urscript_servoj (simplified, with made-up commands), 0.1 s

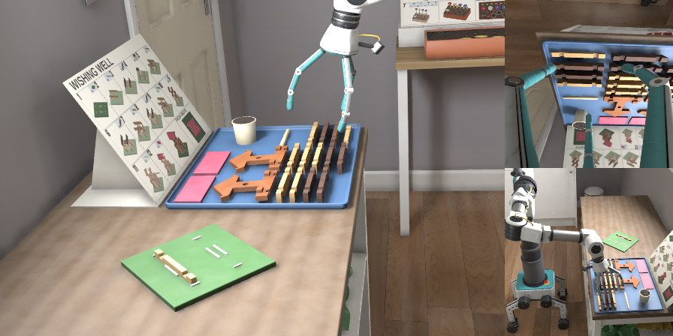R joints 50 96 -59 102 89 -63 -53, 470 -649 879, 25 0 -97, 47 87 13, 147, tips 0 -80 199, 69 40 200, -69 40 200. Torso joints 329. Base. Camera 310 850 1383, 21 -90 -38, -98 -18 -10
servoj([0.8645, 1.6765, -1.0230, 1.7796, 1.5610, -1.0975, -0.9292])
rq_move(41)
set_thumb([0.000, -0.080, 0.199])
set_index([0.069, 0.040, 0.200])
set_middle([-0.069, 0.040, 0.200])
set_torso([0.329])
set_base([0.000, 0.000, 0.0000])

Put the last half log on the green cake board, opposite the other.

servoj([0.8418, 1.6878, -1.0496, 1.7336, 1.5759, -1.0464, -0.9529])
set_thumb([0.000, -0.079, 0.200])
set_base([0.000, 0.000, -0.0002])
